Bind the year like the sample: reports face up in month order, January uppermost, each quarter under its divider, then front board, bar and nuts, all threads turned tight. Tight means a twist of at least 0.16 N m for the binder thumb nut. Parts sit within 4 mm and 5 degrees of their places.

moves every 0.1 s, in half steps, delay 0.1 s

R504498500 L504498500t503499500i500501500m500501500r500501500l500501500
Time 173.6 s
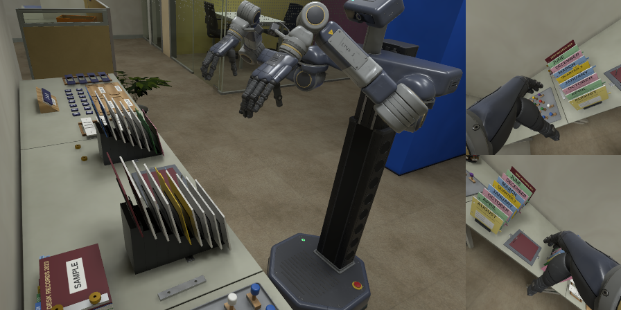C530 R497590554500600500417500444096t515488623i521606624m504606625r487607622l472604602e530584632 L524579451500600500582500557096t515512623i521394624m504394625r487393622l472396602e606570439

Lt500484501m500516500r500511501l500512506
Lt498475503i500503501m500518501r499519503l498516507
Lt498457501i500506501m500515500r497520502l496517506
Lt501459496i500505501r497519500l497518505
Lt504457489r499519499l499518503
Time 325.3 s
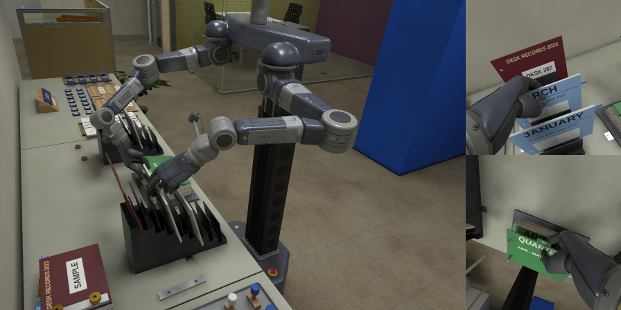C530 R436669522594531510470595488006t521563612i523583628m503585628r490538559l479538554e421599590 L463640445480593531586501551009t521436612i521411625m504413626r490463558l479463555e575592450

Lt502493493i500508500m500507500
Li501515501m499513500
Li501514500m499513500
Lt501496496i500513500m500513500
Lt501492493i500514499m500514499
Lt501488489i500515499m500514498
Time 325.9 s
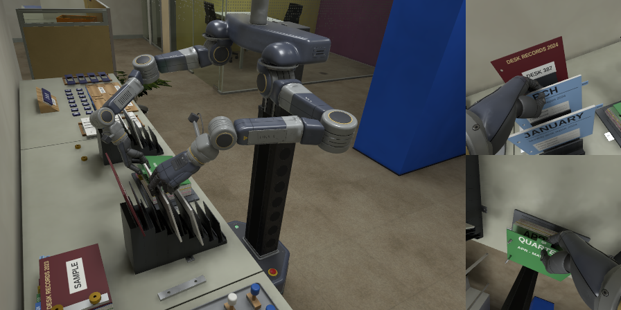C530 R436669522594531510470595488006t521563612i523583628m503585628r490538559l479538554e421599590 L463640445480593531586502551000t522433608i522421626m504423627r490463558l479463555e575592450

Lt501486487i500515498
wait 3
Le494520502
Le496540506
R498500500 L502494502e490542506
R486498494496500506500 L498472502e484520498
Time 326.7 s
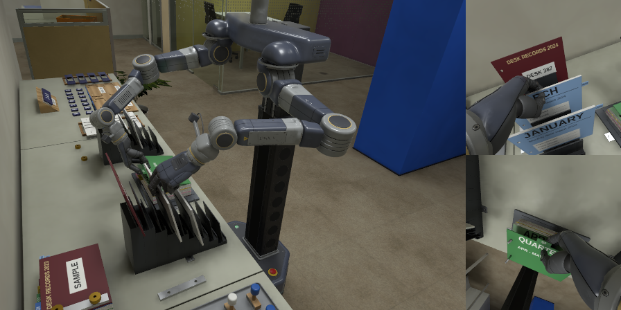C530 R436669522594531510470595488006t521563612i523583628m503585628r490538559l479538554e422599590 L463640445479593531586502551000t522433608i522422626m503423628r490463558l479463555e575597451

R472494488494500514500 L490446500
R466494485492500516500 L482420506
R466494485490500516500 L474402516
R466494485490502516500e498482492 L468398525502502498500e456434473
R468486487490502518500e494476498 L467408535506502492500e448428473
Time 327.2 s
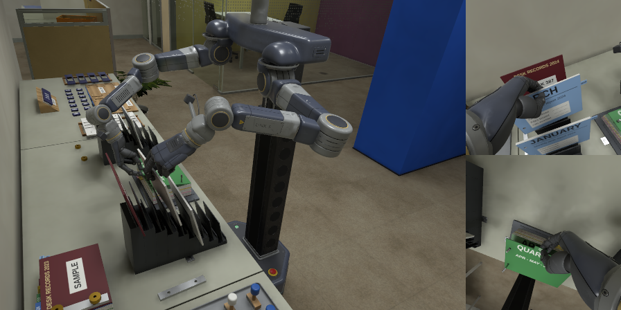C530 R428669518590542508460590482006t521563612i523583628m503585628r490538559l479538554e422597588 L459624446480593531586501551000t522433609i522422626m503425628r490463558l479463555e569593448

R476464496490500522500 L473436554510500482500e436432477
R484440508488500528500t499497502m500501499 L477464572516500472500
R488430524484500530500t498495504m500501498 L479478580519500468500
R487432542482500530500 L481484582519502468500e420454493
R481438566484502530500t499496503 L481486580519502468500e418460499
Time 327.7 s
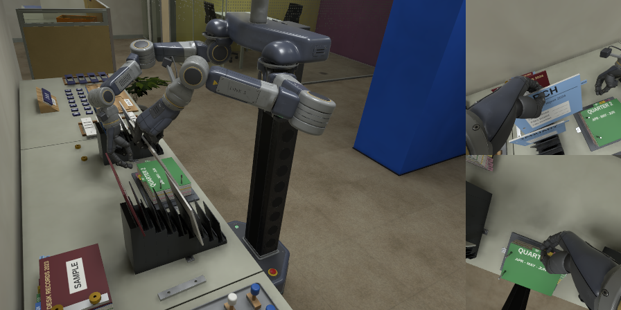C530 R421658518579562502441576473009t520560614i523583628m503586627r490538559l479538554e418585598 L452609461498591542584479549000t522433609i522422626m503425628r490463558l479463555e552576442

R479448586486502530500 L481486578519502466500e410476503
R478456596486500528500 L483486578519502466500
R480460598486500526500e528458614 L483488578519502468500
R480460598486500524500e540462615 L483488578519502468500
R480462600486500524500e550488617 L483488578519502468500
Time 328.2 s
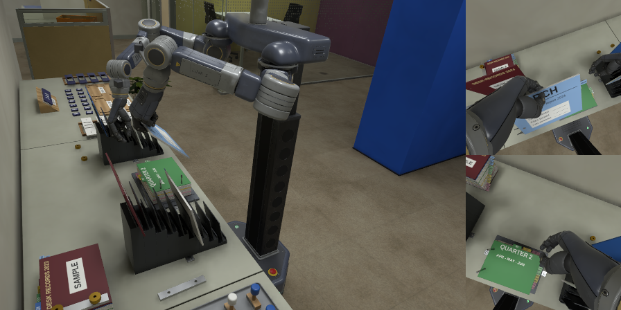C530 R414645539558581490422552464012t519557617i523583628m503586626r490538559l479538554e421569630 L448605483526578557573446541000t522433609i522422626m503425628r490463558l479463555e529568444

R478462600486500526500e560510617 L483490578519500468500
R478462598486500526500e572506611 L483496578519500468500
R478462598486500526500m501501499e582504601 L483510578519502468500
R478462598486502526500e591506590 L483532574519502468500
R478462598486502524500e599516584 L485562562518502474500
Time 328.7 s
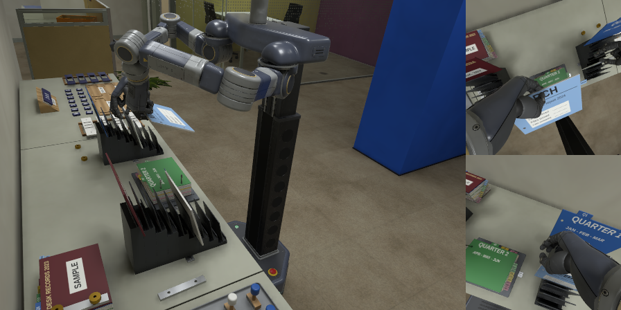C530 R407635566537590478413526459013t519557617i523583628m504586626r490538559l479538554e439568661 L443604505547555569553420528000t522433608i522422626m503425628r490463558l479463555e507568451

R480470594486500524500e599528570 L487588548516500480500
R489496586488500522500 L492602530510500488500
R495522572492502518500e575540539 L494606518508500494500
R503538544494500510500e546530521 L494606514508500496500
R508542518498500504500 L494608512506500494500
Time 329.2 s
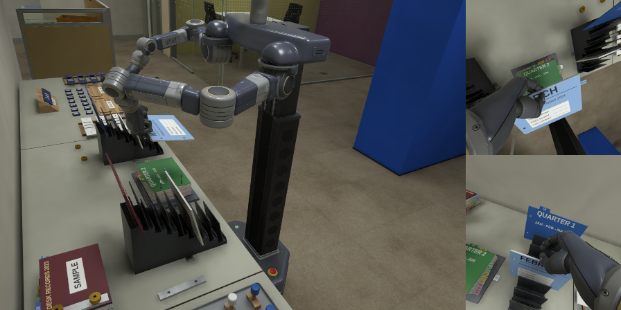C530 R401632590517593466409501458013t519557617i523583628m504587625r490538559l479538554e466576679 L440627517556537574538409516000t522433608i522422626m503424628r490463558l479463555e496585457

R506526504 L494604512506500494500
R504508500 L494596514506500496500
L498580510504500498500
L500556508504498498500
L502528504
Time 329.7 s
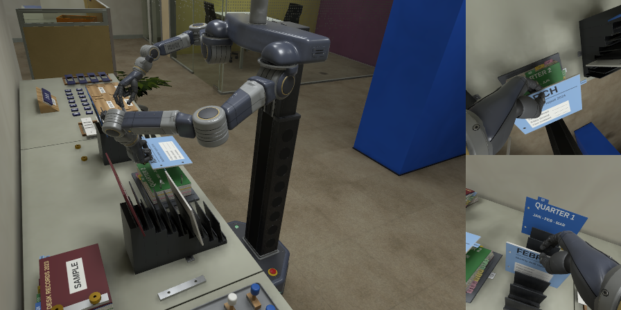C530 R402638592515593465409499458013t519557617i523583628m504587625r490538559l479538554e469579681 L437654521558529576534406510000t522433608i522422626m503425628r490463558l479463555e492601463

L502506502500500500500
L502498498
hold
hold
hold
R504498498 L504496498
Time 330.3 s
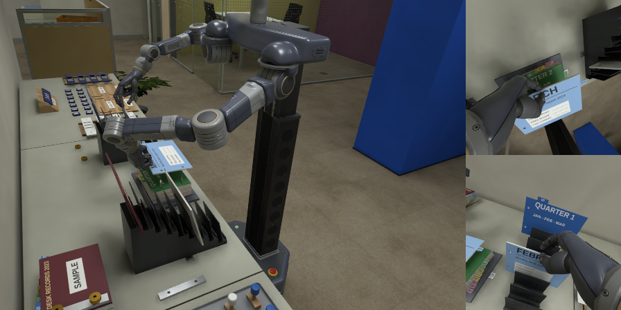C530 R402638592515593465409499458013t519557617i523583628m504587625r490538559l479538554e468579681 L437658522558528577533406510000t522433608i522422626m503425628r490463558l479463555e492603465

L504496496
R504498498
R504498498
hold
hold
L502502500500500502500
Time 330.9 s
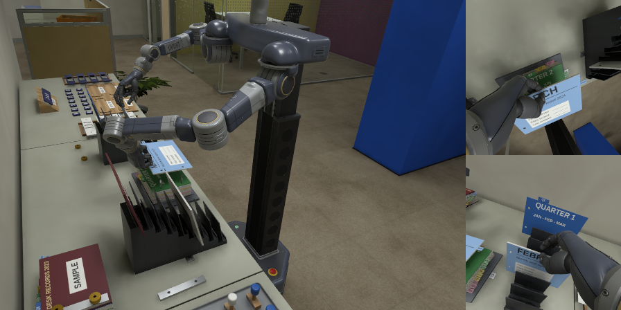C530 R402638592515593465409499458013t519557617i523583628m504587625r490538559l479538554e468579681 L437657521558528577533406510000t522433608i522422626m503425628r490463558l479463555e492603464

L502508498500500504500
L502512496498502504500
L502512496498502504500
L502510498500500504500
L502512498500500504500
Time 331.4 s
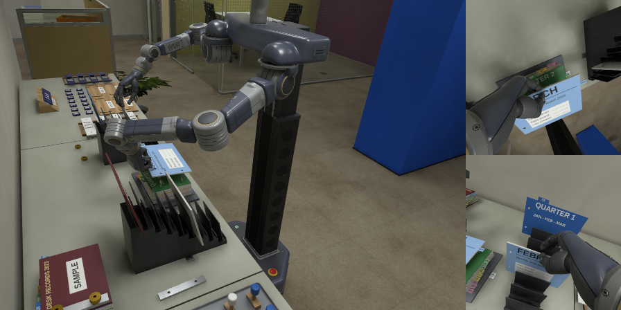C530 R402638592515593465409499458013t519557617i523583628m504587625r490538559l479538554e468579681 L437660521557531576536407511000t522433608i522422626m503425628r490463558l479463555e492604464

L502512498
L502512498
L502512498
L504510500e496498504
L504510500
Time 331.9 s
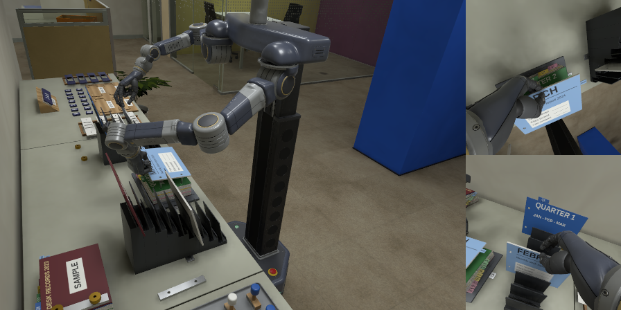C530 R402638592515593465409499458013t519557617i523583628m504587625r490538559l479538554e468579681 L437664520557532576537408511000t522433608i522422626m503425628r490463558l479463555e493606465

L502512498
hold
L502502500
hold
hold
Rt500503498i500501499
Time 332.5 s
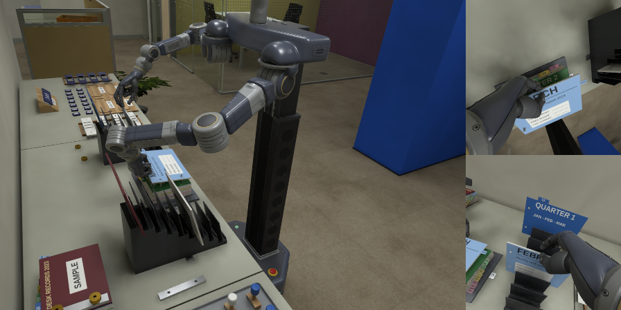C530 R402638592515593465409499458013t519557617i523583628m504587625r490538559l479538554e468579681 L437666520557532576537408511000t522433608i522422626m503425628r490463558l479463555e492606466

Rt502508494i498506498
Rt502508495
Ri499505499
hold
hold
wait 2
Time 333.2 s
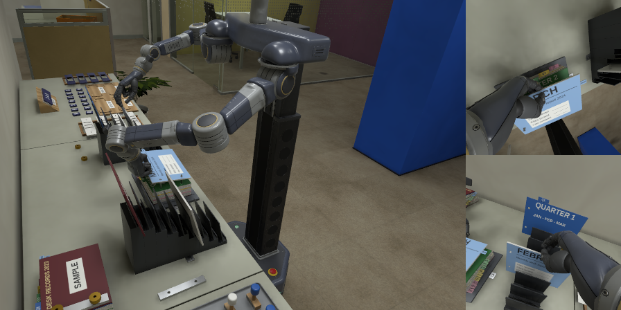C530 R402638592515593465409499458008t521565612i521589626m504587625r490538559l479538554e468579681 L437666520557532576537408511000t522433608i522422626m503425628r490463558l479463555e492606466

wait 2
R504514500500500502500 L504508498
R506530500 L504516498
R508532500 L504512498
R506528502
R508526502
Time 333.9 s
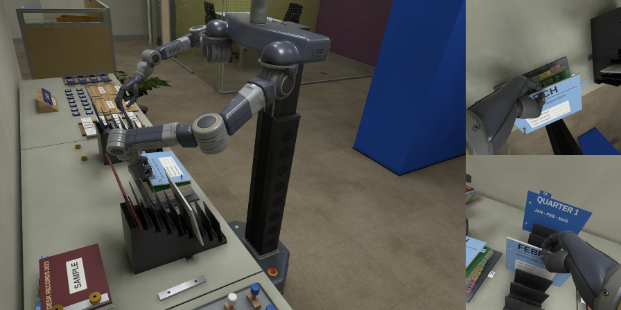C530 R403644592515593465409499458008t521565612i521589626m504587625r490538559l479538554e469582681 L437669520557532576537408511000t522433608i522422626m503425628r490463558l479463555e492607466

R508522502
R506520500
R504518500e492506496
R504512500
hold
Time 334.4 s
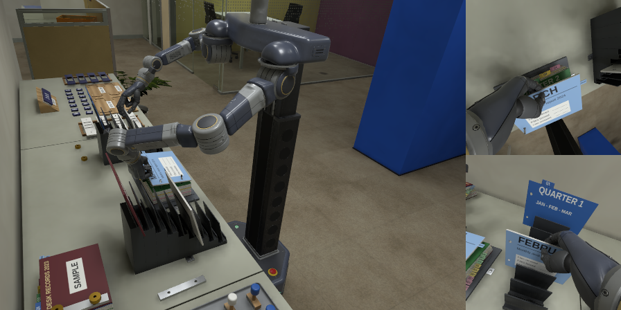C530 R404650593515593465409499458008t521565612i521589626m504587625r490538559l479538554e469585681 L437669520557532576537408511000t522433608i522422626m503425628r490463558l479463555e493607466

hold
hold
Lt498508506i500486500m500487500
Lt496513509i500481499m500485500
Lt495518511i500481498m500484500
Lt499506503i500483496
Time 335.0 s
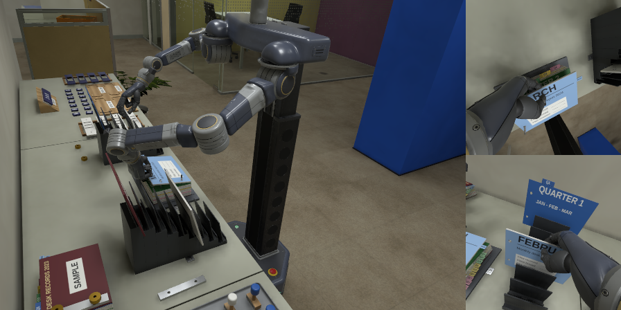C530 R404650593515593465409499458008t521565612i521589626m504587625r490538559l479538554e469585681 L437668520557532576537408511010t520438613i522411627m503415628r490463558l479463555e493607466

Lt501495497i500497499m500502500
Lt502491495i500508502m500507500
Li500518502m500512499
R502498498 Lt501497498
Li500509501m500508500
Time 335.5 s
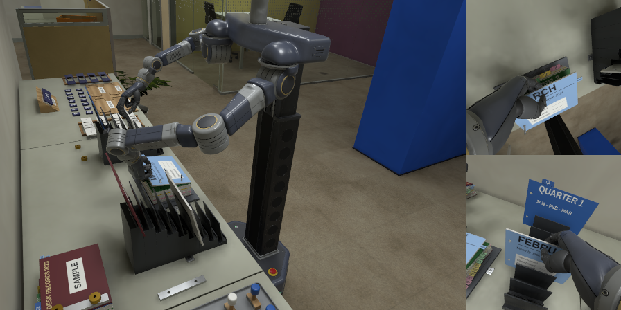C530 R404650593515593465409499458008t521565612i521589626m504587625r490538559l479538554e469585681 L437669520557532576537408511009t520439613i522412626m503417628r490463558l479463555e492607466

L504498500m500505500
hold
hold
hold
Rt502507493i500485499m500487500
Ri500484500m499488501
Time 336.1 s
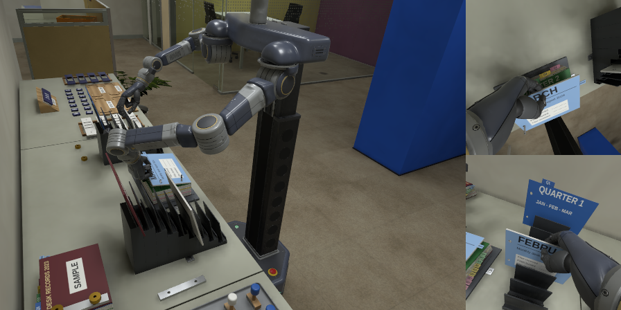C530 R404650593515593465409499458007t521565611i521588626m504587625r490538559l479538554e469585681 L437669520557532576537408511004t520438612i522417627m503421628r490463558l479463555e492607466

Ri500485500m499488501
Rt501507492i500487500m500488500
Rt502512488i500486499m500487499
Rt503515484m500487498
hold
Rt502515485
